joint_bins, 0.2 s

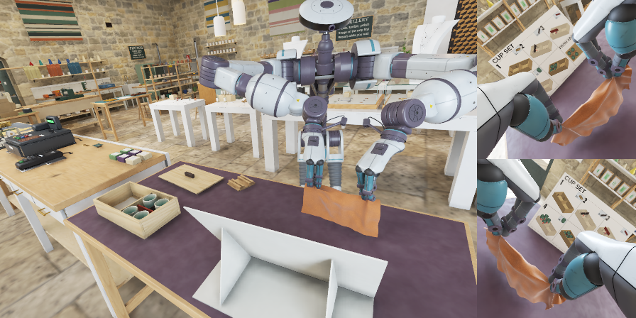R joints 121 36 -115 115 50 -71 100, 701 -64 997, 1 0 -100, 99 -15 1, 0, tips 20 50 154, 30 61 154, 6 60 154. L joints 107 44 -97 101 69 -47 28, 763 83 997, 1 -1 -100, -80 61 -1, 0, tips 19 -52 152, 26 -65 155, 6 -59 154. Torso joints 503. Base. Camera 1463 -106 1421, -88 -26 -39, -24 97 -11

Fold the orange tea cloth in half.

131 147 123 140 124 137 115 0 128 128 128 128 128 128 128 128 128 127 122 128 141 107 117 162 0 128 128 128 128 128 128 128 128 128 129 128 128 128
